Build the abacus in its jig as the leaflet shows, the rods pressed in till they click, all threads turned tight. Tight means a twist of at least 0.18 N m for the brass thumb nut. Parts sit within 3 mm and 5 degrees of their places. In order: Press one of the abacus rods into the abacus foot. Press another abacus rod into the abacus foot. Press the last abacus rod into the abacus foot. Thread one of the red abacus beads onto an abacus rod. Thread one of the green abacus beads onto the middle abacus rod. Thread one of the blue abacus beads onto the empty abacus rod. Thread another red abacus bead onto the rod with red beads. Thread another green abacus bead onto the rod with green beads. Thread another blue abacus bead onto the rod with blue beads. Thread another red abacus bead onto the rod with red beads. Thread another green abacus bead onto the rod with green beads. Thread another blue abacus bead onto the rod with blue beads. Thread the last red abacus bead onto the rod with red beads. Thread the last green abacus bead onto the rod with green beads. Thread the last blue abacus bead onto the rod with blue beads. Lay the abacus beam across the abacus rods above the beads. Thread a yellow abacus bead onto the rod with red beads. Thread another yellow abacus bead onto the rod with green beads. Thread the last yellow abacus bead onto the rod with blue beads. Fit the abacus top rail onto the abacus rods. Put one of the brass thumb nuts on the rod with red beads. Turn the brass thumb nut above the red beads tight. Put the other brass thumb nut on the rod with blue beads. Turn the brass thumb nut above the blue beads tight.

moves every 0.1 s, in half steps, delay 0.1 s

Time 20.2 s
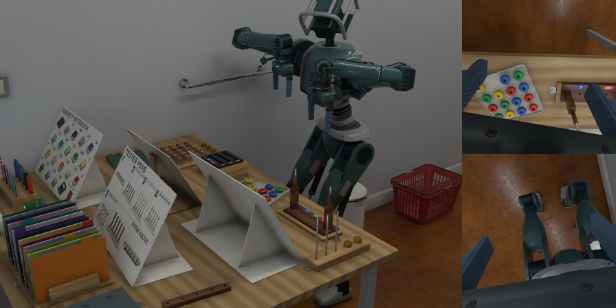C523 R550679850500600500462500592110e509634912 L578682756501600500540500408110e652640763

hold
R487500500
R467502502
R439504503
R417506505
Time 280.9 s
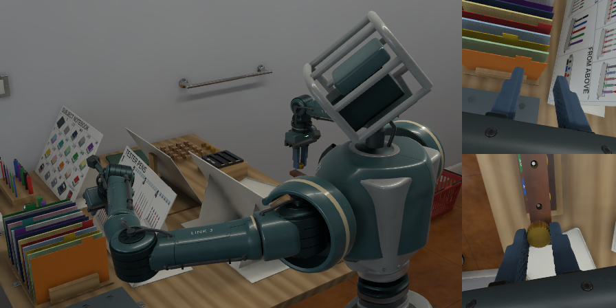C523 R556701707500600500424500435025e609642654 L413680584462571560585500553035e455645479

R491504510
R482508519
R479514518
R487516511
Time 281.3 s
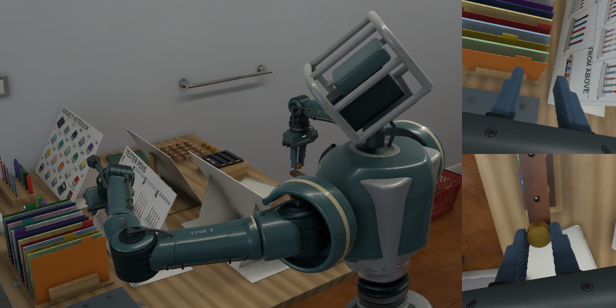C523 R554702709500600500424500435025e605643654 L413680584462571560585500553035e455645479

R496518506
R501518502
hold
hold
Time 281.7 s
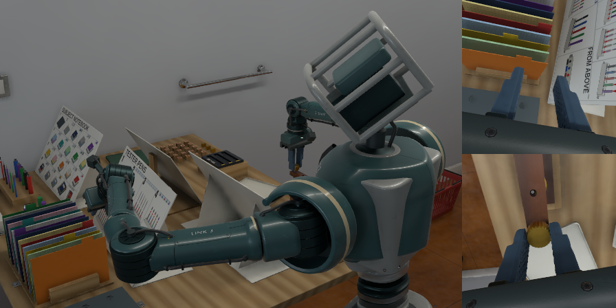C523 R553704710500600501424500435025e602644654 L413679584462570560585500553035e455645479

R501510502
R499504503
R499510503
R501518502
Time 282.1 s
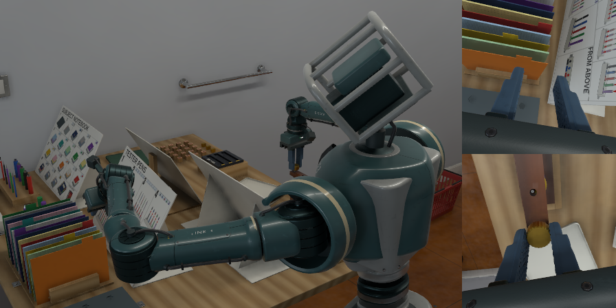C523 R553704710500600500424500435025e601643654 L413680584462571560585500553035e455645479

R501518502
hold
hold
R502510499
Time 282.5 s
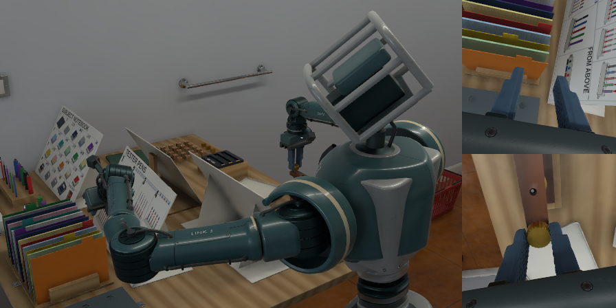C523 R553704710500600501424500435025e601644653 L413679584462570560585500553035e455645479

R505504496
R505510496
R505516496
R504518499
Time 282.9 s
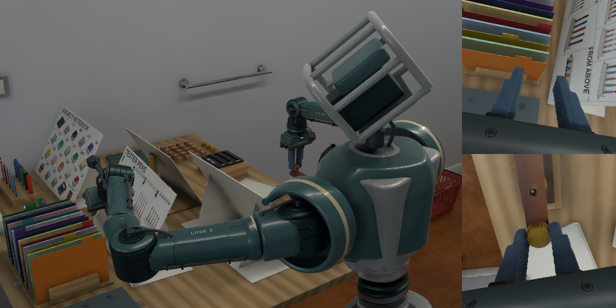C523 R553704710499600501424500435025e603644654 L413680584462570560585500553035e455645479

hold
hold
R504510501
R504504501
R503510503
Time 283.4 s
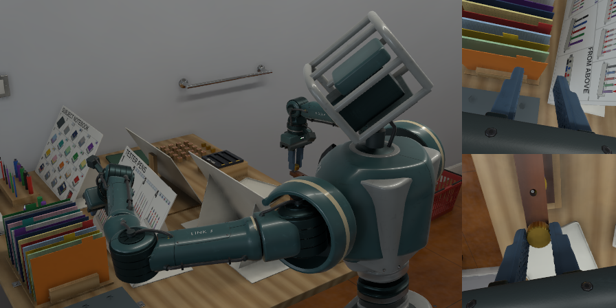C523 R553704710499600501424500435025e602644654 L413680584462570560585500553035e455645479

R503516503
R503518501
hold
hold
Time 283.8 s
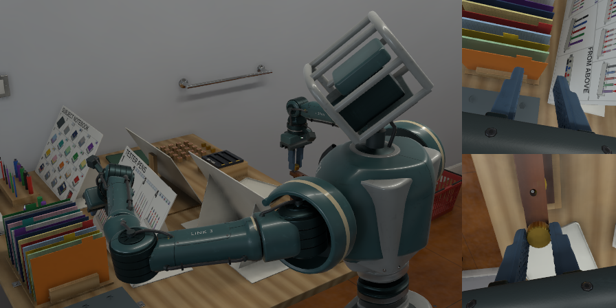C523 R553704710499600501424500435025e602644653 L413679584462570560585500553035e455645479

hold
R502510499
R499504498
R499510498
R499516498
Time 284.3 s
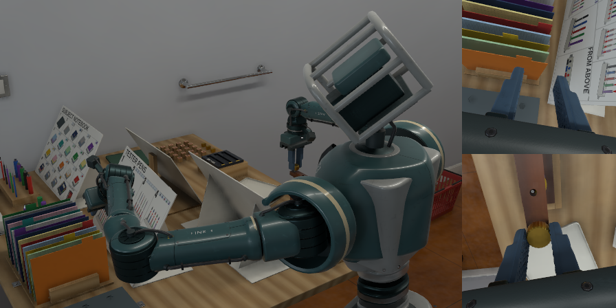C523 R553704710500600500424500435025e602644654 L413680584462571560585500553035e455645479

R499518498
hold
hold
R499510498
R499504498
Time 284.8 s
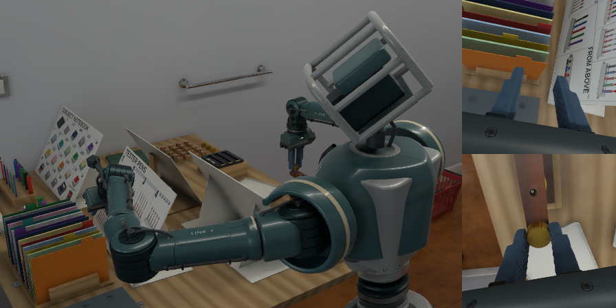C523 R553704710500600501424501435025e602644654 L413679584462570560585500553035e455645479

R500498500
R501494502
hold
hold
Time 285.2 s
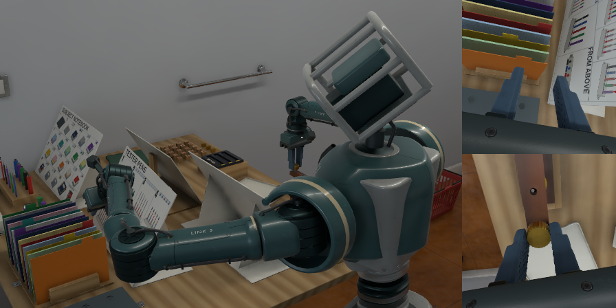C523 R553703710500600500424500435025e602643654 L413680584462571560585500553035e455645479

hold
R502500499
R502502499
R502506499
R502508499
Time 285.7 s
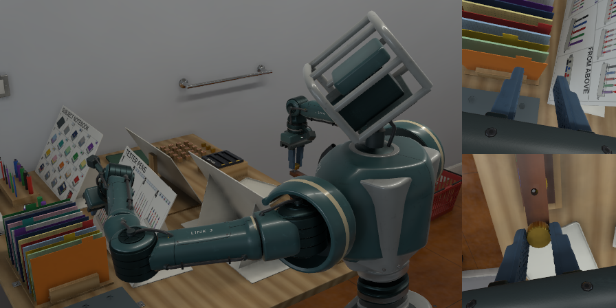C523 R553703710500600500424500435025e602643654 L413680584462571560585500553035e455645479

R500510500
R500512500
R500512500
hold
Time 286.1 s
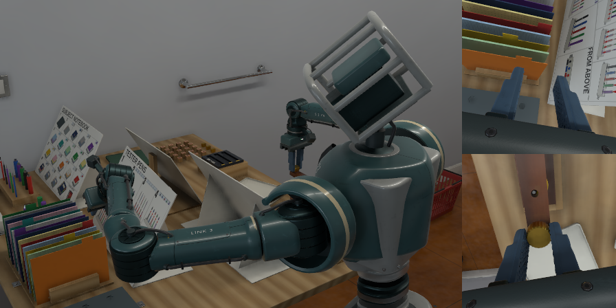C523 R553705710500600500424500435025e602644653 L413680584462571560585500553035e455645479

hold
R500504500500546500500e499494503
R500504500499592498500
R500504500499614498500
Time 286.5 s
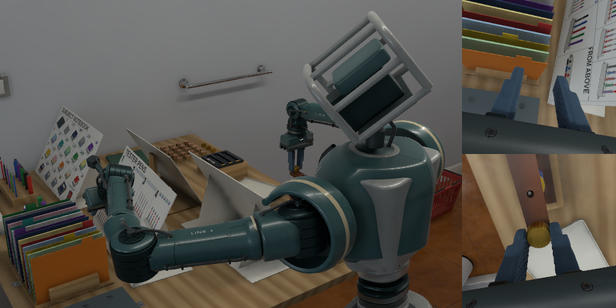C523 R553705711500600500412500452025e602644654 L413680584462571560585500553035e455645479

R500504500499616498500
R500504500499616498500
R500502500499612498500
R499502498499586498500
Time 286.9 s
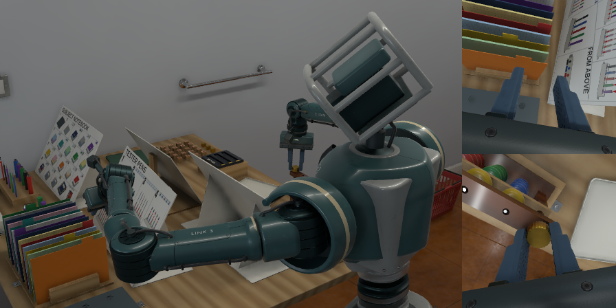C523 R553705711500600500408500540025e602644654 L413680584462571560585500553035e455645479

R499502498500558500500
R500502500500542500500
R500502500499540498500
R500502500499538498500
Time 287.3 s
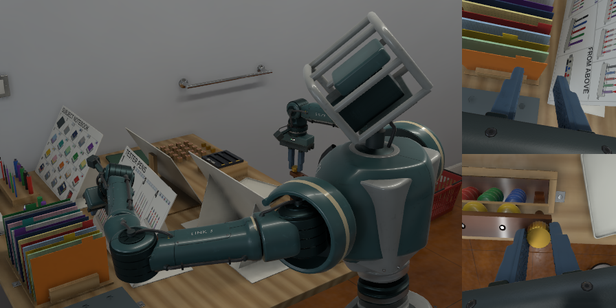C523 R553705711500600500426500567025e602644654 L413680584462571560585500553035e455645479

R500502500499542498500
R500502500500568500500
R498502501499596498500
R498502501499612498500
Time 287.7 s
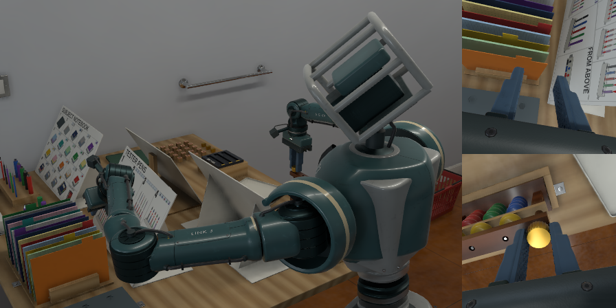C523 R553705710500600501459499591025e602644654 L413680584462571560585500553035e455645479

R498502501500608500510
R500502500500570500506
R500502500500520500500
R500500500500460500500
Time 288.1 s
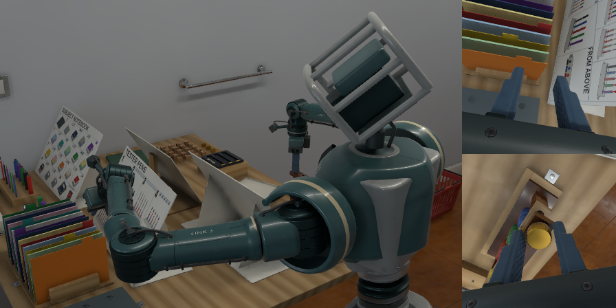C523 R553706710500600500519500598030e602644654 L413680584462571560585500553035e455645479

R500498500500414500500
R500498500500392500500
R500500500499388503500
R500500500499388503500
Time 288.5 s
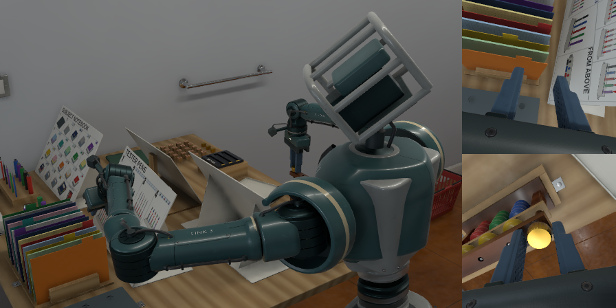C523 R553706710500600500452500588031e602644654 L413680584462571560585500553035e455645479

R500500500500388500500
R500500500502388499500
R500500500501388502500
R500500500499388503500e500492500
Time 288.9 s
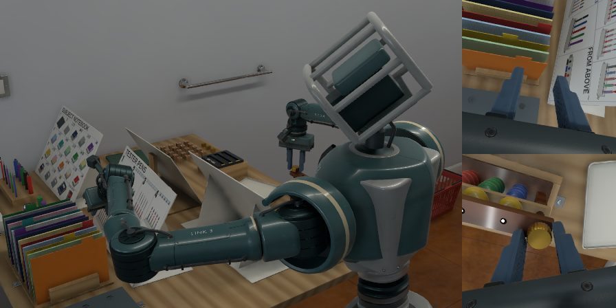C523 R553706710500600500404500527031e602644654 L413680584462571560585500553035e455645479

R500500500501386502500
R500500500501386502500
R502502499500386500500
R500500500500388500500
